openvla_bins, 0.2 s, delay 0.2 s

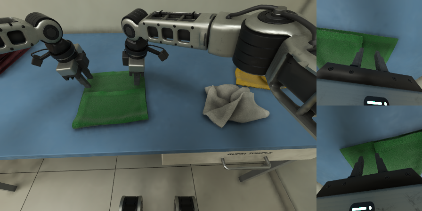R -82 -106 551, -13 49 86, 7 87 -49, 34. L -265 -94 543, 10 48 87, -6 -87 49, 33. Base. Head 0 52. Camera 1224, 0 -62 -79

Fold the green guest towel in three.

130 135 129 118 129 124 69 127 135 127 118 125 126 70 128 128 128 128 128
